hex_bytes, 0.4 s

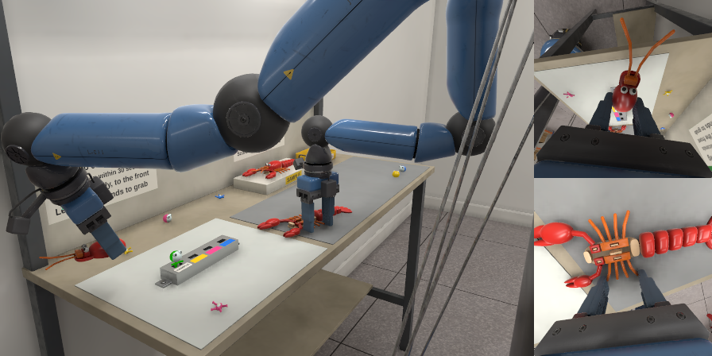R 118 411 980, 2 100 -3, 80 0 61, 53. L -273 319 684, 26 89 36, -62 -13 78, 37. Base. Camera 428, 0 29 96, 100 1 0

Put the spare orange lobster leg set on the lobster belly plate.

800800800800800800476800800800800800800B75800800800
